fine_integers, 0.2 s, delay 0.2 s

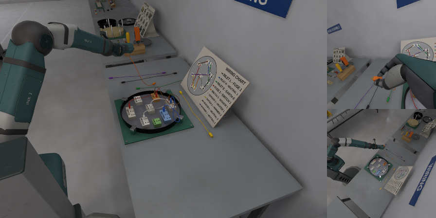R 628 -504 301, 81 -2 -59, -2 -100 1, 1, tips 15 35 125, 16 58 126, 7 45 64. Base. Camera -423 -265 766, 69 -32 -65, -42 -91 0
62824,-50440,30121,27840,-241,14184,150,1451,3524,12508,1648,5843,12595,687,4503,6358,0,0,0

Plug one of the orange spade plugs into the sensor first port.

58848,-54444,40421,28071,-974,13334,0,1551,4422,12202,1765,4937,12300,686,4422,6443,-4,0,-3
